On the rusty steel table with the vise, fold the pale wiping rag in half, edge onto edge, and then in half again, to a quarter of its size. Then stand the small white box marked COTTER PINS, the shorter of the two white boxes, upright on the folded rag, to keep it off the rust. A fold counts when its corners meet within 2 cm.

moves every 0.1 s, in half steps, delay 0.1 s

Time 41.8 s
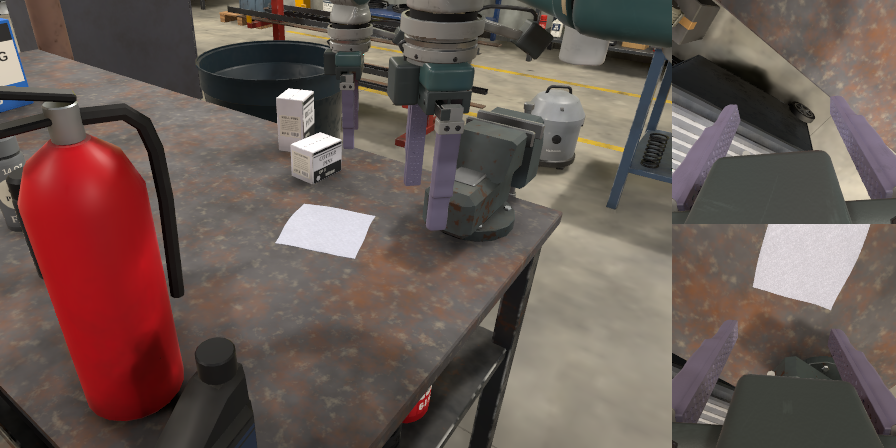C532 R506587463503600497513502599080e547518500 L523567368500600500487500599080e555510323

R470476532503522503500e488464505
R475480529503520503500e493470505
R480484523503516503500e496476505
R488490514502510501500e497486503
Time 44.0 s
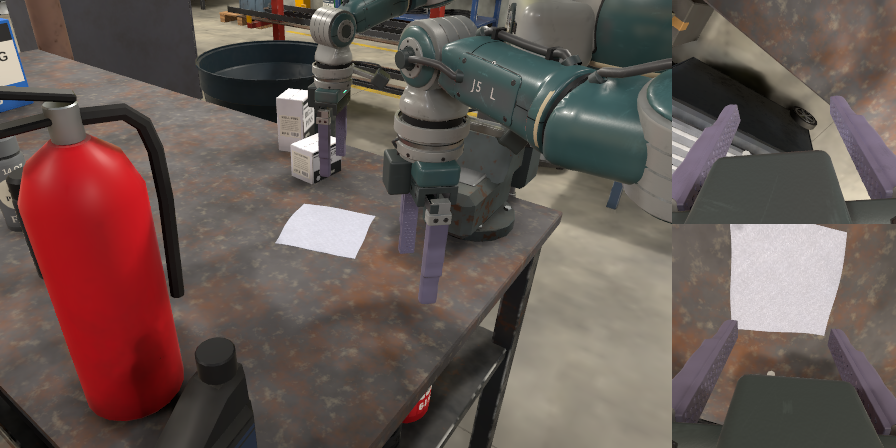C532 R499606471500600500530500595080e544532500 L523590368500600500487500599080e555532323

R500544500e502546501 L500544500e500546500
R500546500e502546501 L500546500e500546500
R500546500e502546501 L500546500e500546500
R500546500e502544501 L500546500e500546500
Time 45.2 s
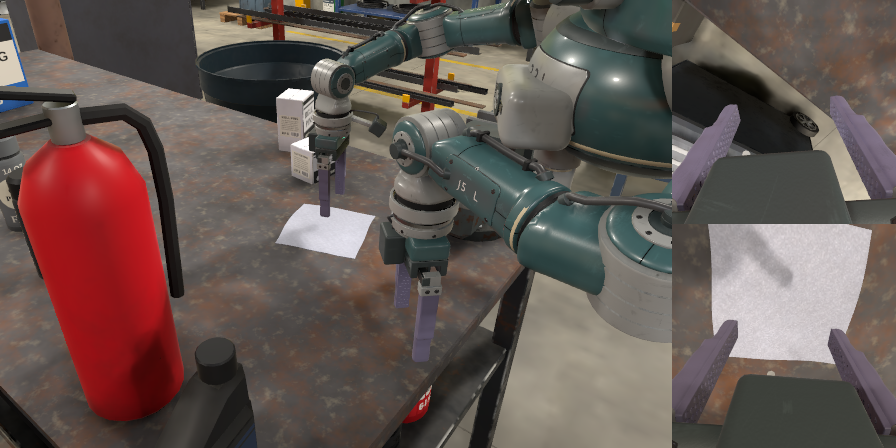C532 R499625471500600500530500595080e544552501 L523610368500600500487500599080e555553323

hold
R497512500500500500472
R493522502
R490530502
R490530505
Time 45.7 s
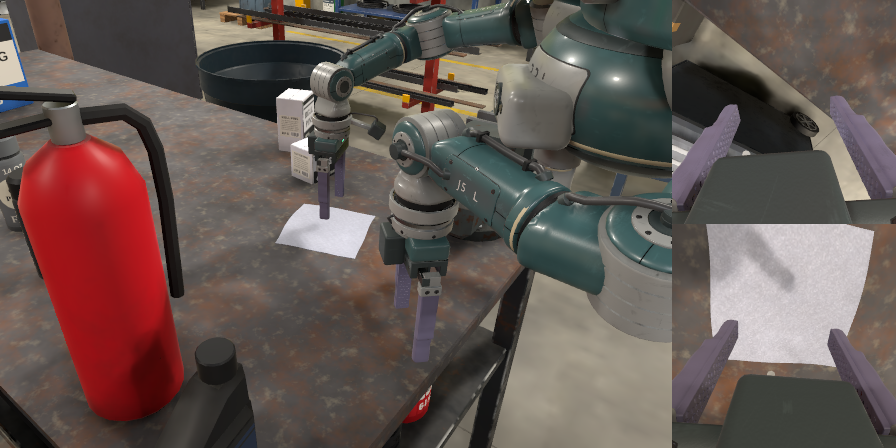C532 R498627471500600500530500595075e543553500 L523610368500600500487500599080e555553323

R490530505
R490530505
R492534503
R493536502
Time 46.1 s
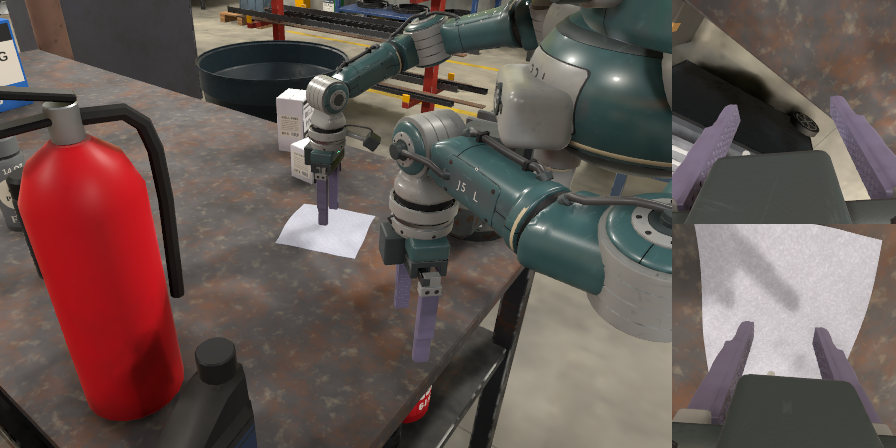C532 R497633472500600500530500595052e542556498 L523610368500600500487500599080e555553323

R496536502
R497532500
R500520500
hold
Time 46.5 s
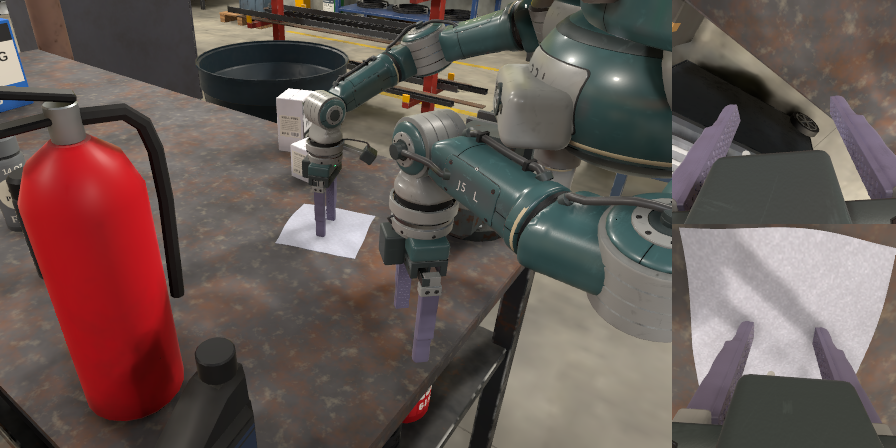C532 R495639472500600500530500595052e542559495 L523610368500600500487500599080e555553323

R503510500500500500490
R503510500500500500490
R503510500500500500490
hold
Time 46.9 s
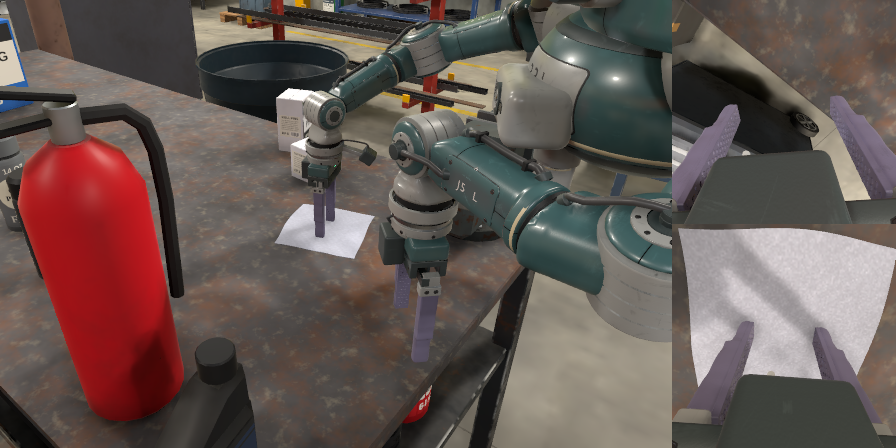C532 R495639472500600500530500595048e542559495 L523610368500600500487500599080e555553323

R506510500500500500490
R506510500500500500490
R506510500500500500490
R506510500500500497490
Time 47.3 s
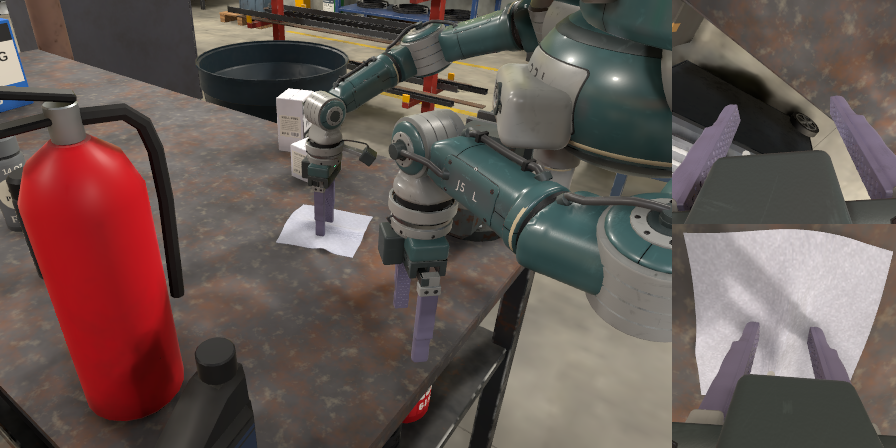C532 R495639472499600500530500595043e542559495 L523610368500600500487500599080e555553323

L501500498
R504510498500500500490
R504510498500500500490
R506510500500500500490
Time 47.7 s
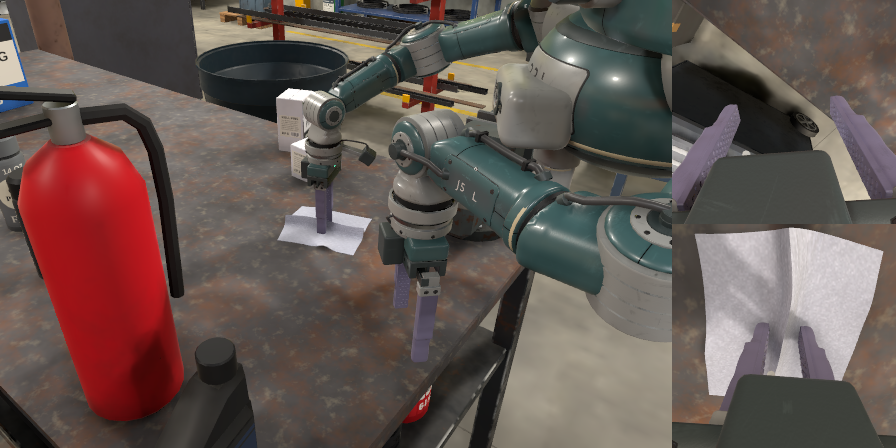C532 R495639472499600500530500595024e542559495 L523610368500600500487500599080e555553323

R507510498501500498490
R507510498501500498492
R507510498500500497493
hold
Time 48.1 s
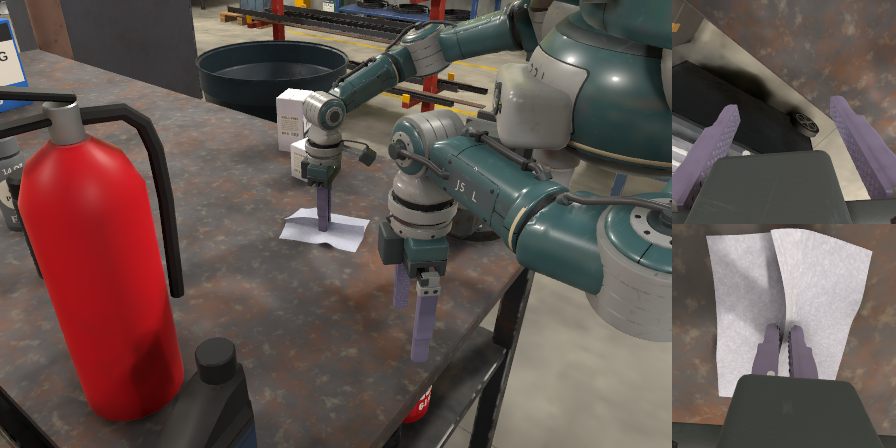C532 R495639472500600500530500595006e541559495 L523610368500600500487500599080e555553323

hold
R506510500500500500500
hold
hold
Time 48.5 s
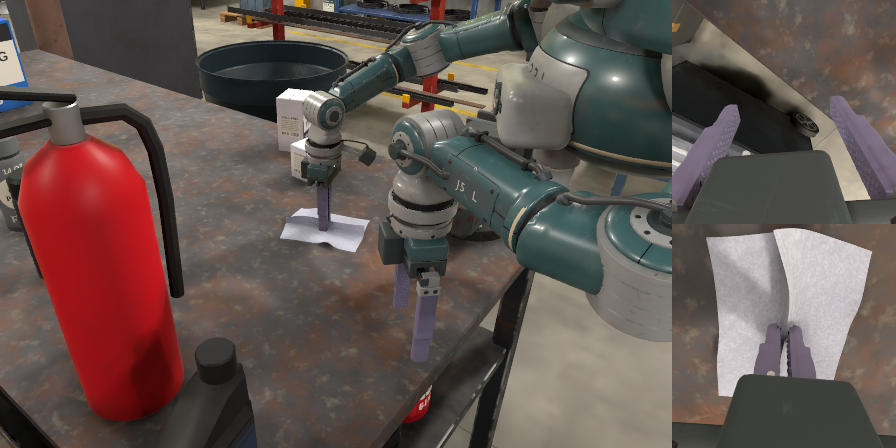C532 R495639472499600500530500595006e541559495 L523610368500600500487500599080e555553323

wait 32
R506488500
R506464500
R502442501500496500495
R499438507500492500500
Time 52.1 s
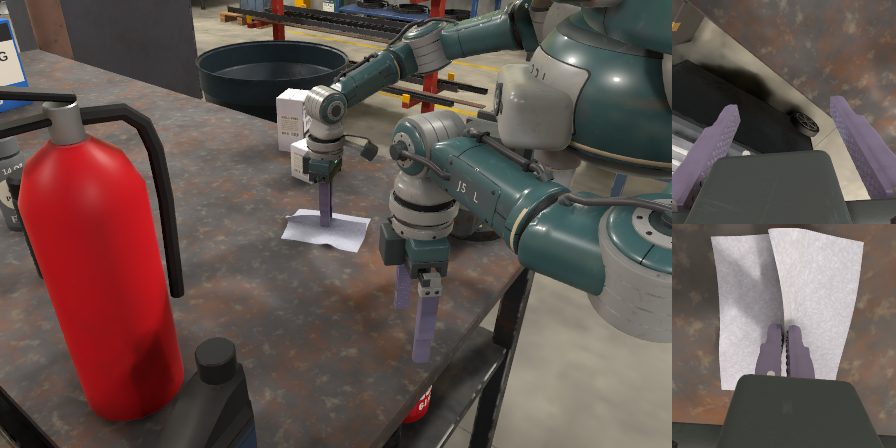C532 R496635472500600500530500595004e542558496 L523610368500600500487500599080e555553323

R498446514500478500500
R497458521500466500500
R495470527501458498500
R495480527501458498500
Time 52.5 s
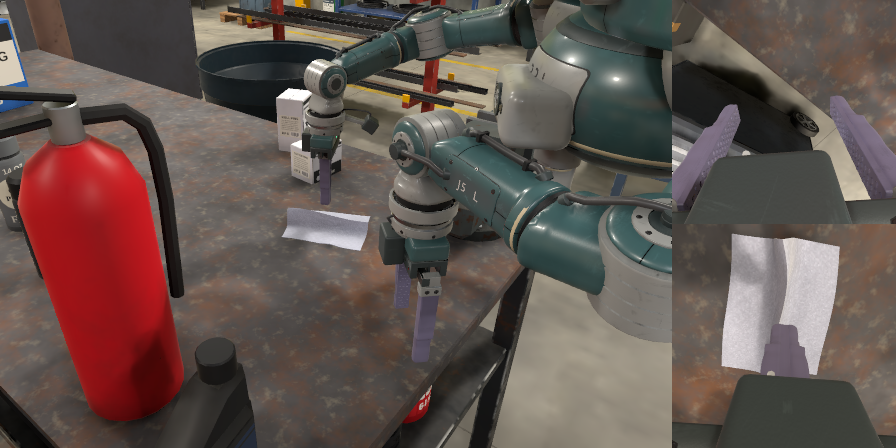C532 R495625475500600500514500599000e543553500 L523610368500600500487500599080e555553323

R496490520501468498500
hold
hold
hold
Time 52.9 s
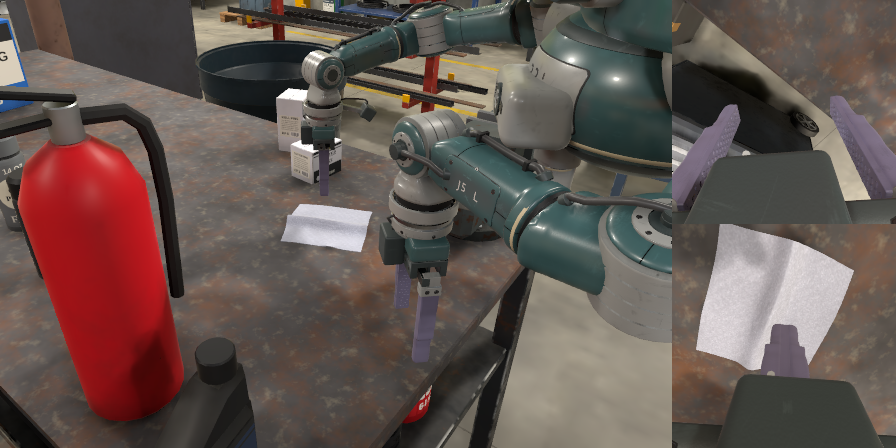C532 R495623478500600501496499600000e544552501 L523610368500600500487500599080e555553323

R501508498500504500540
R502516494500510500540
R504520493500512500540
R504522493500514500540
R502520494500514500540
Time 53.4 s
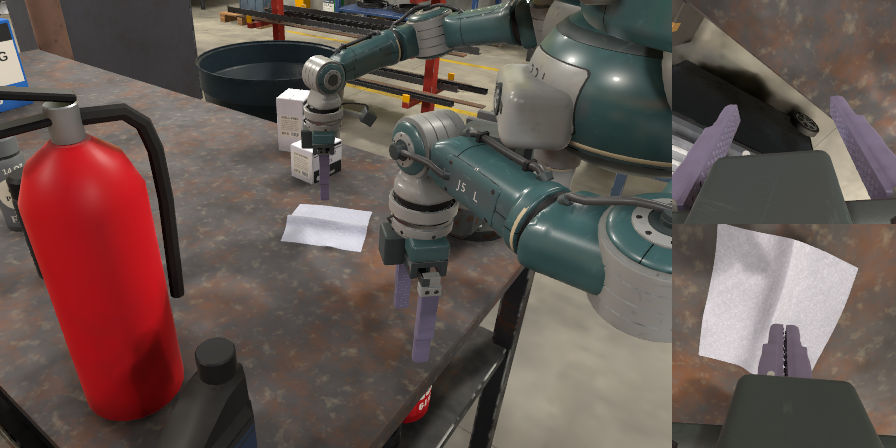C532 R495626477500600500501500600006e544553500 L523610368500600500487500599080e555553323

R501520493500514500535
R502520491500512500500
R504522493499512502500
R504522493499512502500
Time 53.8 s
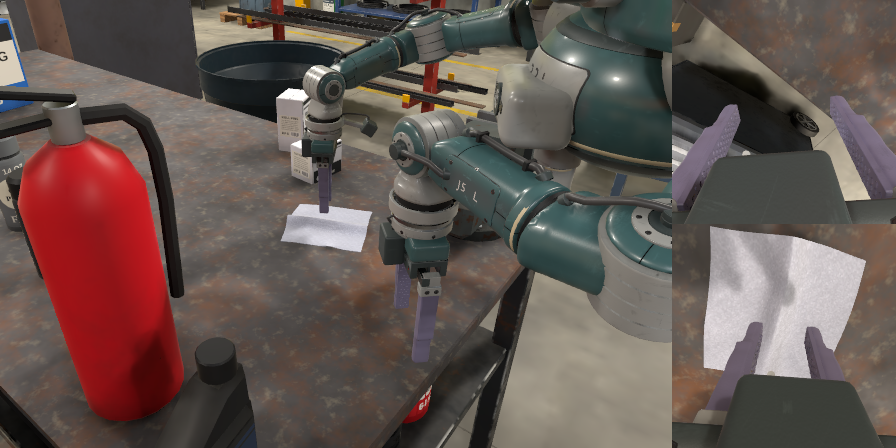C532 R495630476501600501510499599042e543555499 L523610368500600500487500599080e555553323

R502522494500512500500
R501526493500510500500
R501530496500508500500
R503532497
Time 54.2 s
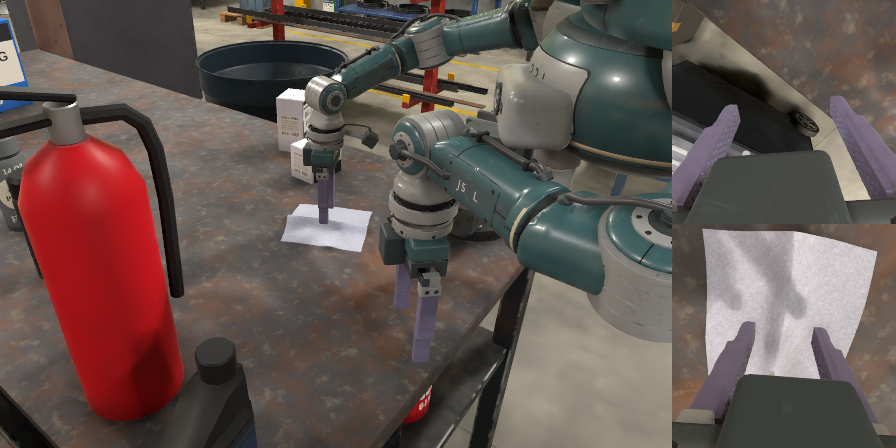C532 R496634475500600500518500598050e543557498 L523610368500600500487500599080e555553323

R501530498500502500500
R500520500
hold
R502504501500500500490
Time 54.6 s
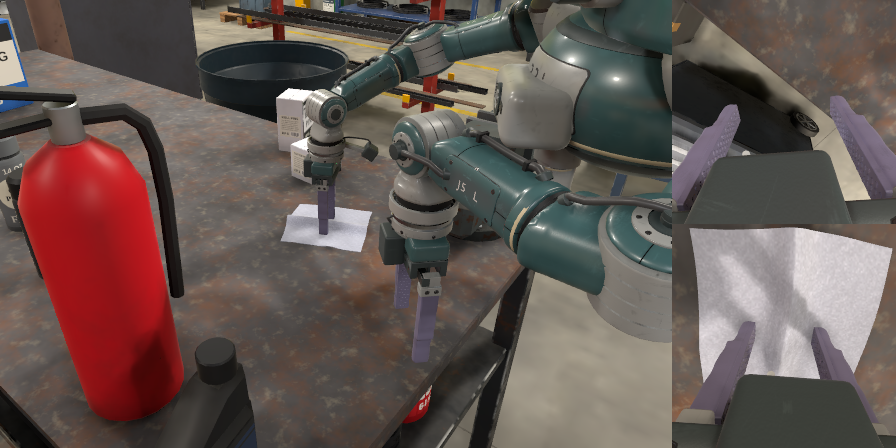C532 R496639474500600500520500598050e543559497 L523610368500600500487500599080e555553323

R502504501500500500490
R502504501500500500490
hold
R501504498500500500490
R501504498500500500490
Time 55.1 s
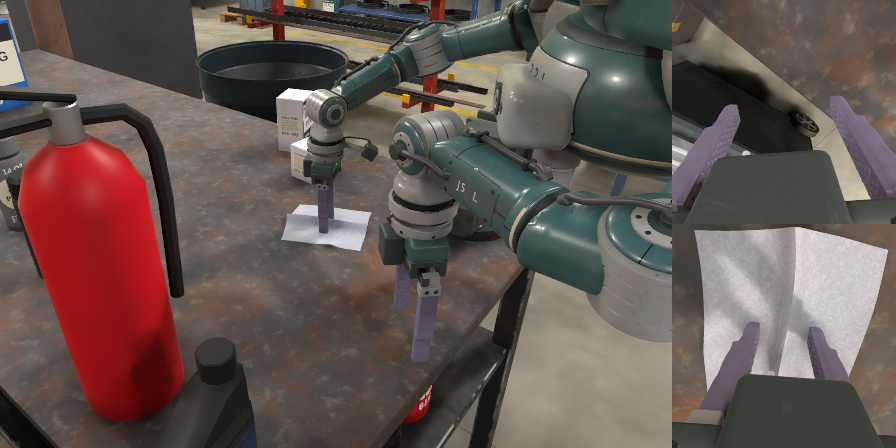C532 R496639475500600500520500598040e543559497 L523610368500600500487500599080e555553323

R501504498500500500490
R503504500500500500490
R503504500500500500490
R503504500500500500490
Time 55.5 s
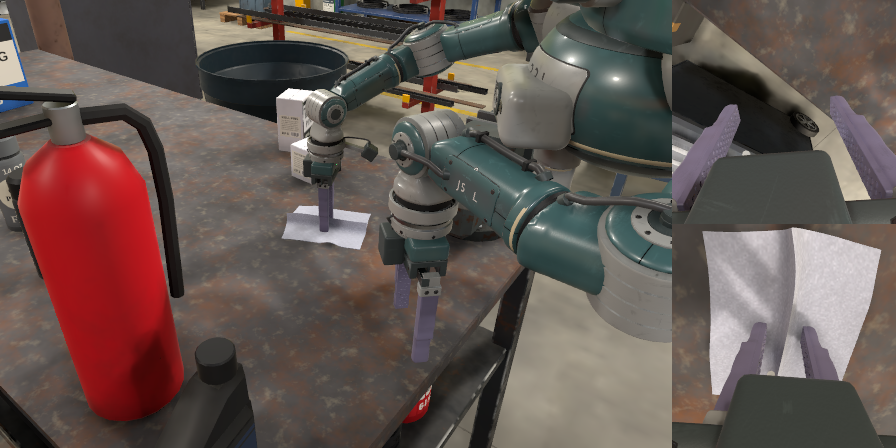C532 R496639474500600500521500598030e543559497 L523610368500600500487500599080e555553323

R503504500500500500490
R503504500500500500490
R503504500500498500492
R503504500501498498494
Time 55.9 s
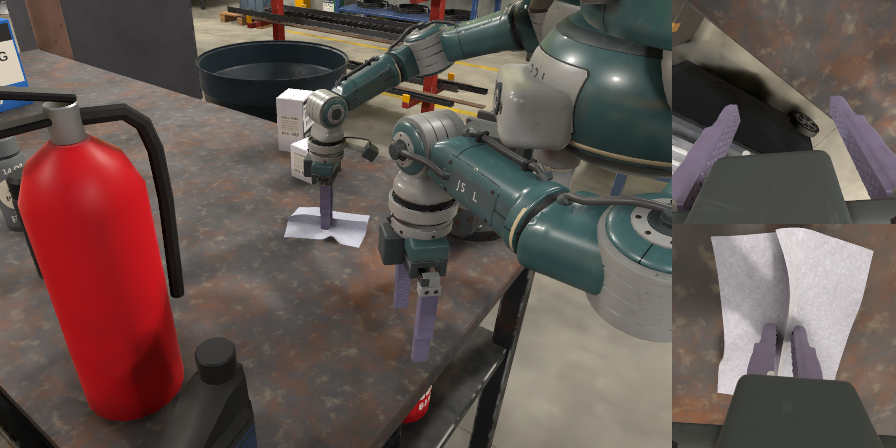C532 R496639474499600500521500598012e543559497 L523610368500600500487500599080e555553323

hold
R501504498
hold
hold
hold
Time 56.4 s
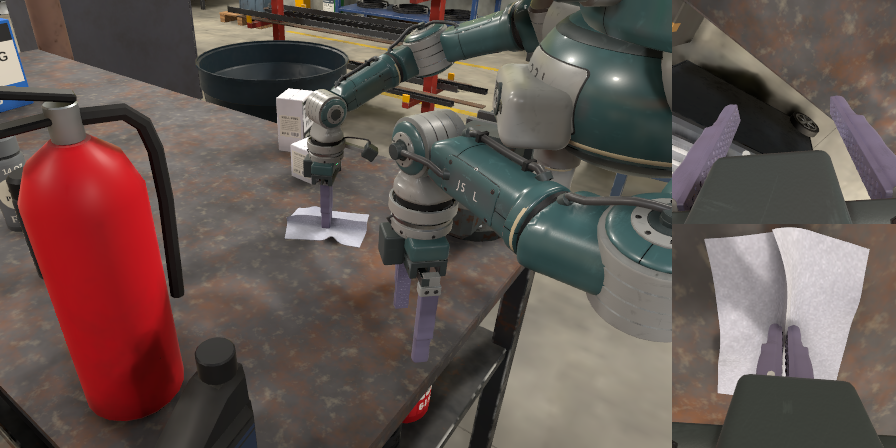C532 R496639474500600500520500598003e543559497 L523610368500600500487500599080e555553323

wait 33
R501482498
R501462498
R499444502499498502500
R498442506500492500500
R497448513500480500500
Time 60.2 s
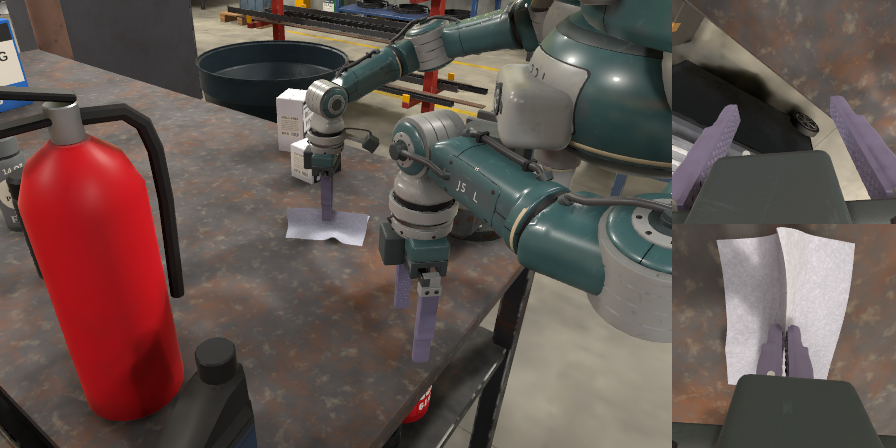C532 R496633474500600500520500598003e543557499 L523610368500600500487500599080e555553323

R494458519498470499500
R495470525500462500500
R495478522503460500500
R498490511513460500500
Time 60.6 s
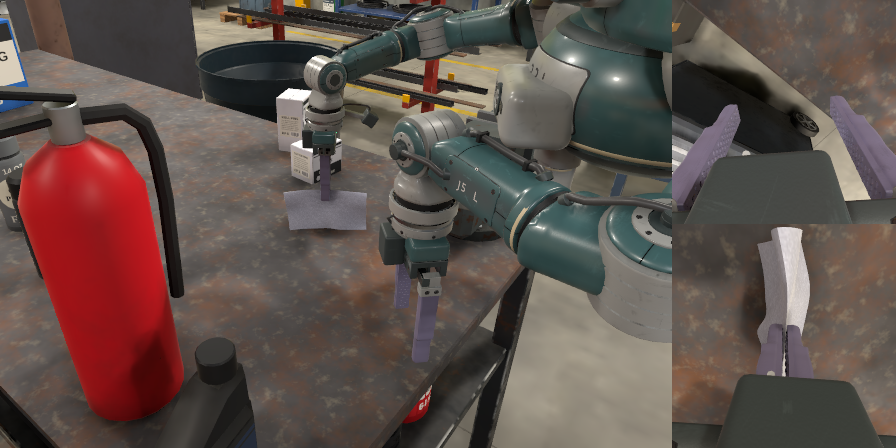C532 R495625478500600500502500600003e544553501 L523610368500600500487500599080e555553323

R498502499524466502500
R504518480536478504500
R507528464543490508500e465516452
R511530457545498509500e458522435
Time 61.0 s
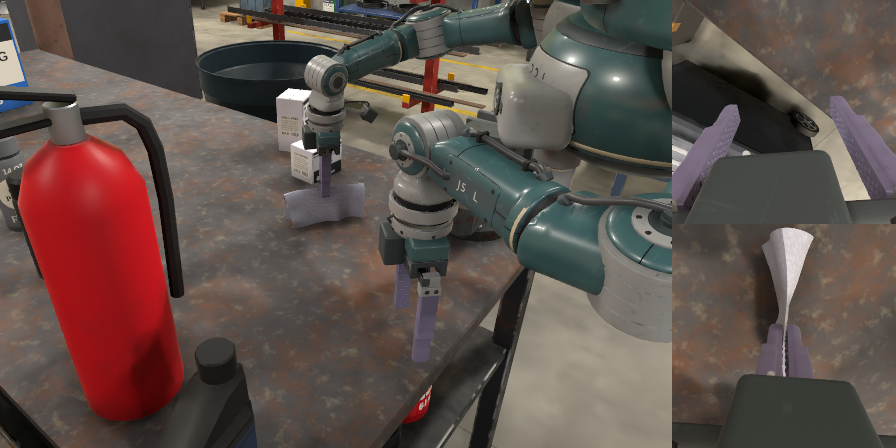C532 R495625478497599514480486597003e542553499 L523610368500600500487500599080e555553323

R508526457546500511500e460522427
R508524460546500511500
R507522461543500511500
R508520462542500510500
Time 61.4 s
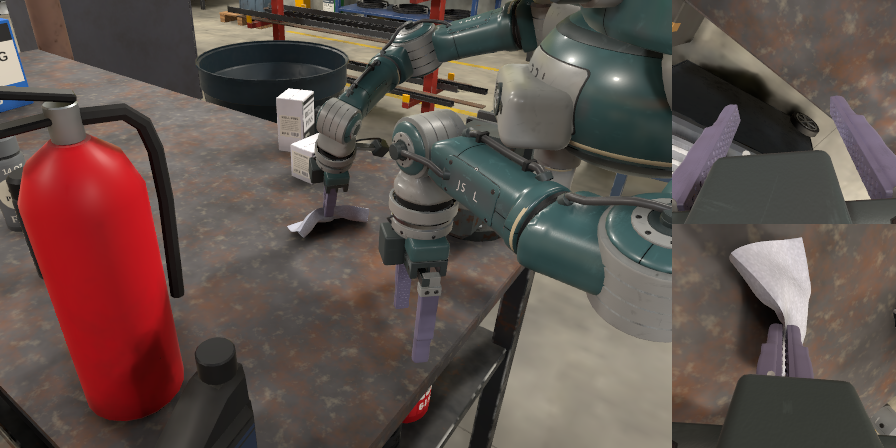C532 R497630470491590543481456588003e535558485 L523610368500600500487500599080e555553323

R508516462540500508500
R510514464538500508500
R508514462538500508500
R507514464535500509500
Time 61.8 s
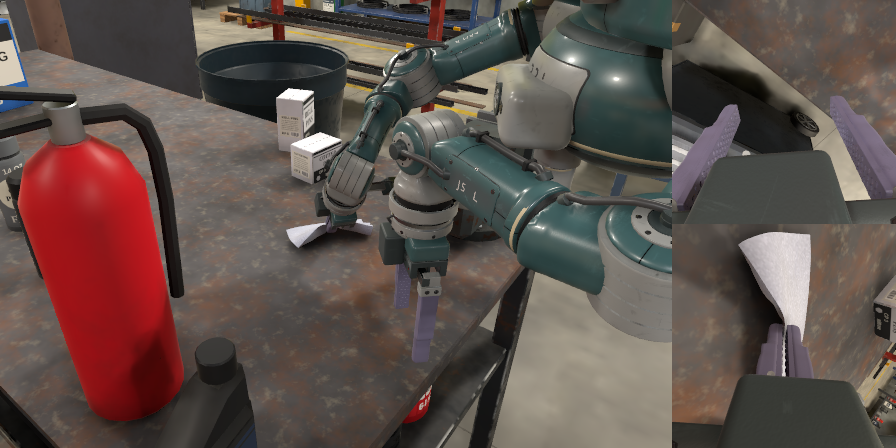C532 R498633463486574566484433572003e532565466 L523610368500600500487500599080e555553323

R507510464533500507500
R507504477522500505500
R503502490
hold
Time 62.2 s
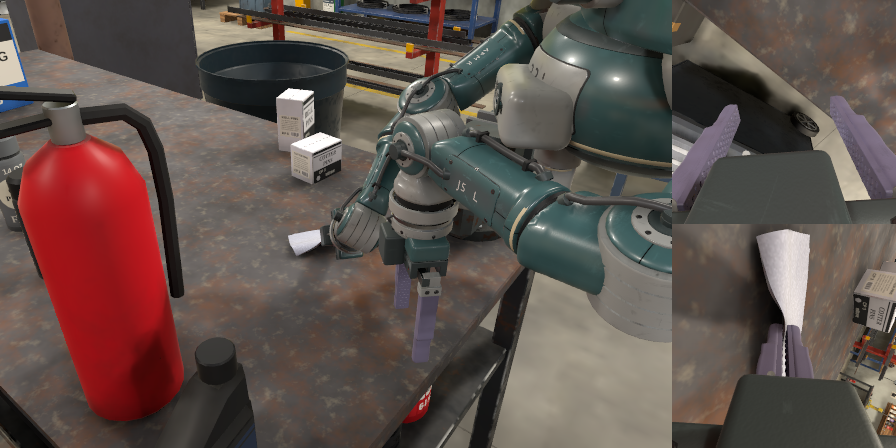C532 R500635456483558580488419557003e537570447 L523610368500600500487500599080e555553323

hold
hold
R497498503500500500521
R498496506
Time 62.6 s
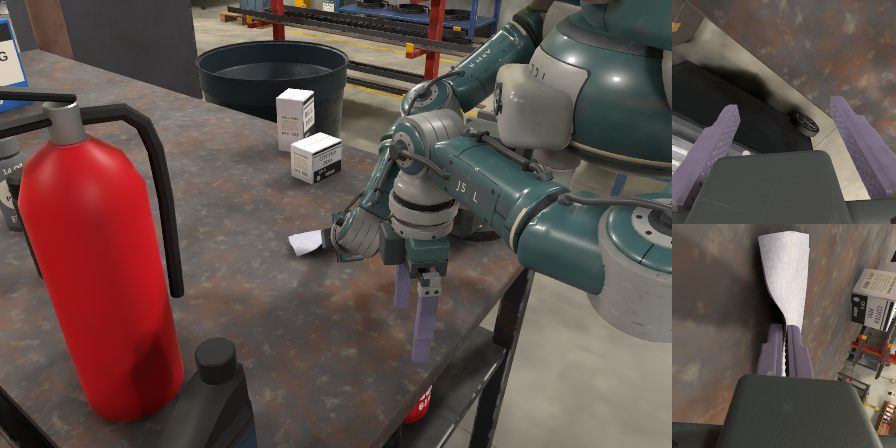C532 R500635456483557580488418556003e537571446 L523610368500600500487500599080e555553323

hold
hold
hold
hold
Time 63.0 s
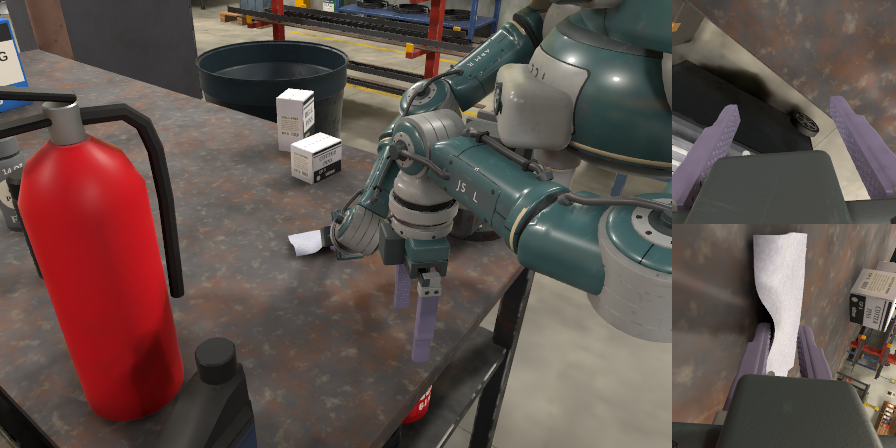C532 R500635457483557580488418556023e537570447 L523610368500600500487500599080e555553323

R501500493
R504500483
R509496465497500500500
R511490457493502499504
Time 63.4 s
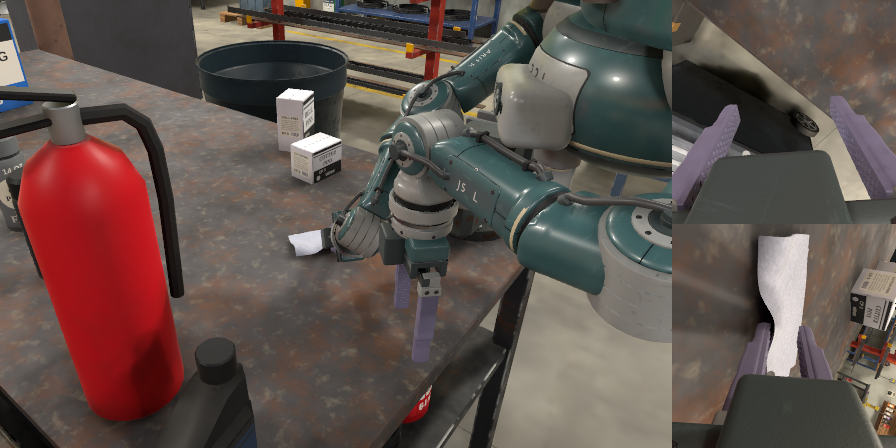C532 R500635455483557580488418556024e537571446 L523610368500600500487500599080e555553323

R508476462477510499500
R507464477460518500515
R503462497451536508500
R503472508452558517516e476470587
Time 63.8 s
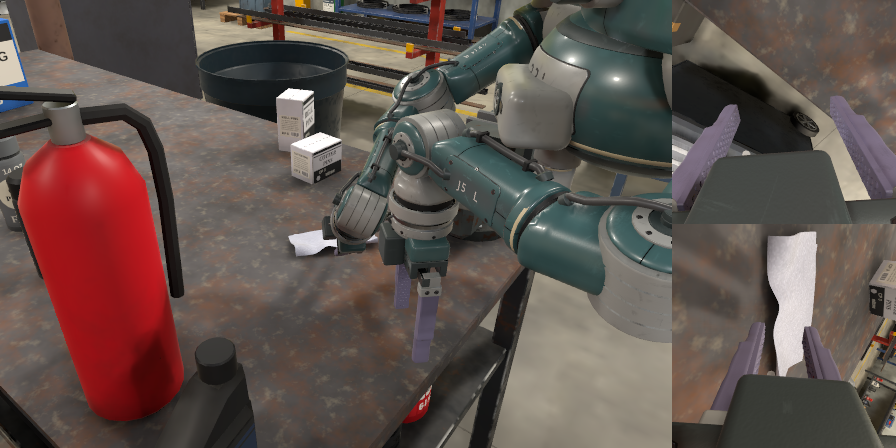C532 R502630448488571570493429570038e534567449 L523610368500600500487500599080e555553323

R502484513455574522500
R500492516458582525512
R500498516461584524500
R498498517461584524512
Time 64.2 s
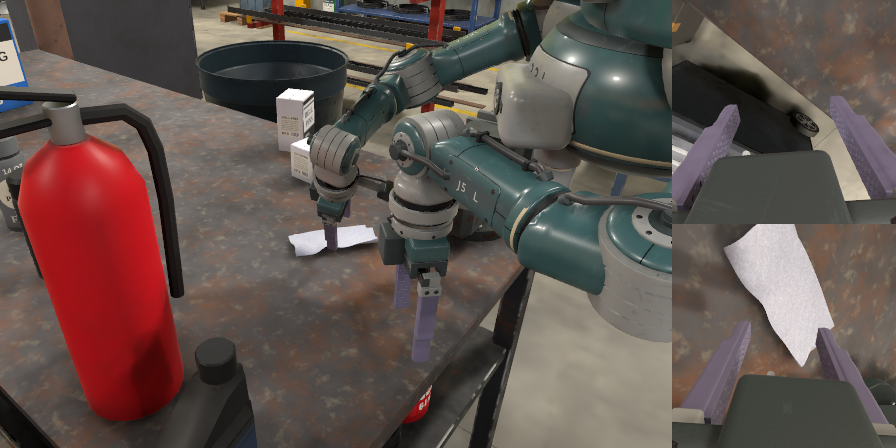C532 R502627451505588547540455580059e531563465 L523610368500600500487500599080e555553323

R495498515462584526500
R494496516462584526512
R494496513461584524500e535502582
R491494513461582524500
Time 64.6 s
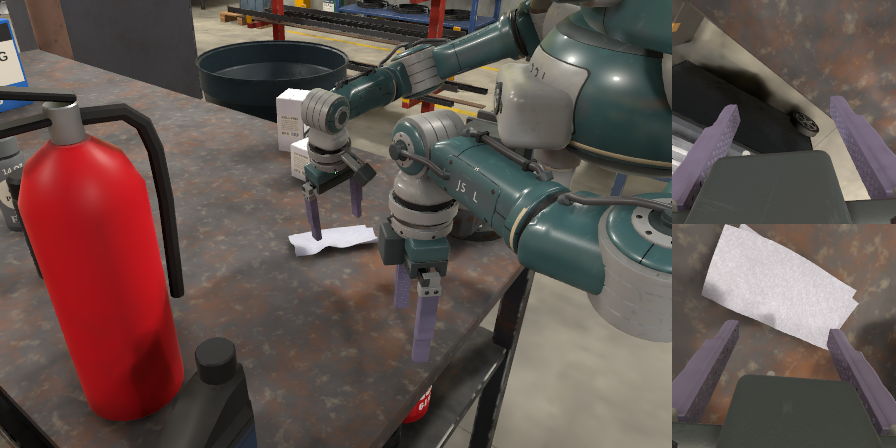C532 R501626454507598518584484552080e535564480 L523610368500600500487500599080e555553323

R491494511470564519500
hold
hold
R500500500500500500500
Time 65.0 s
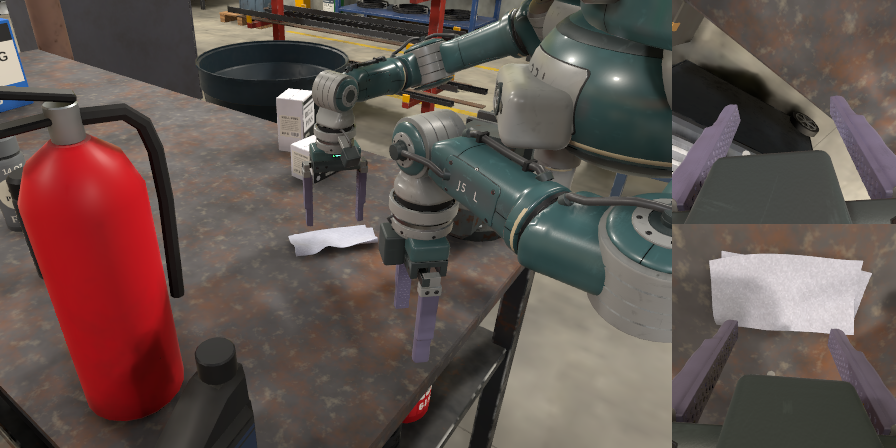C532 R500625455500600500598500521080e542565492 L523610368500600500487500599080e555553323

hold
hold
R500526506500492500500
R500550513500484500500
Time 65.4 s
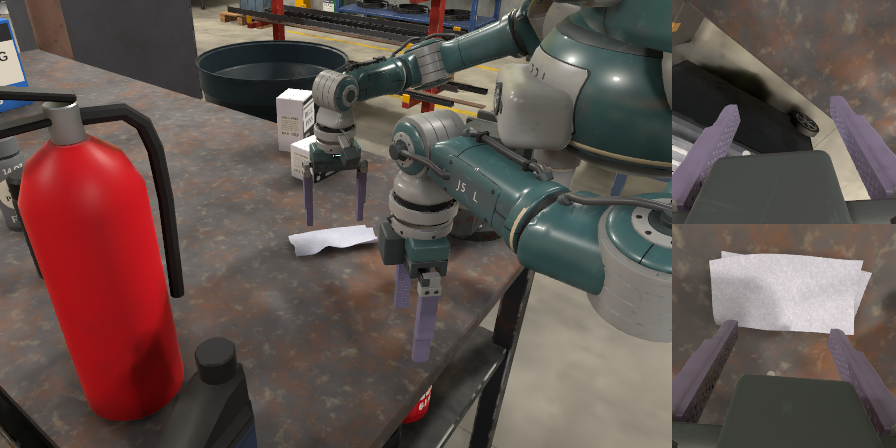C532 R500625455500600500598500521080e542565492 L523610368500600500487500599080e555553323

R501560514500484500500
R499552510500488500500
R499540504
R502532501
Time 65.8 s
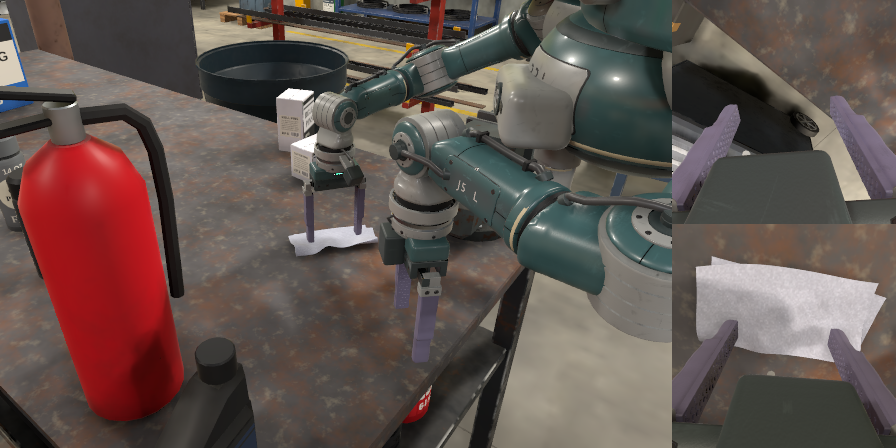C532 R500636458500600500595500530080e544567491 L523610368500600500487500599080e555553323

R502518501500502500500
R503508500500506500500
R504502501500512500500
R507502501500516500500
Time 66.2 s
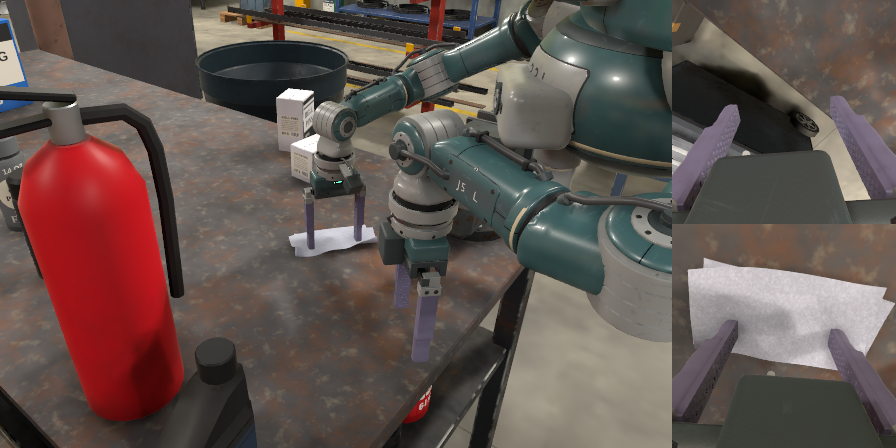C532 R500639458500600500596500528080e544569490 L523610368500600500487500599080e555553323

R507502501500518500500
R507502501500516500500
R506502500500512500500
R504502501500510500500
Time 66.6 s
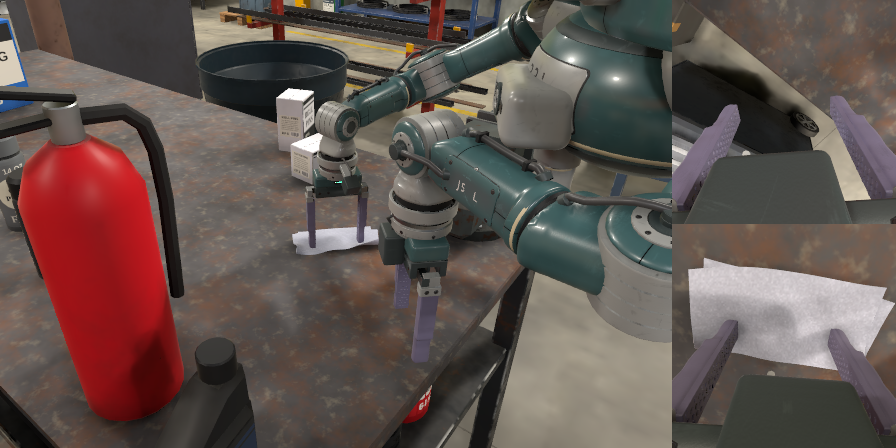C532 R501639458500600500598500518080e545569491 L523610368500600500487500599080e555553323

hold
hold
R503502500
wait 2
R502496501
R502490501500502500500
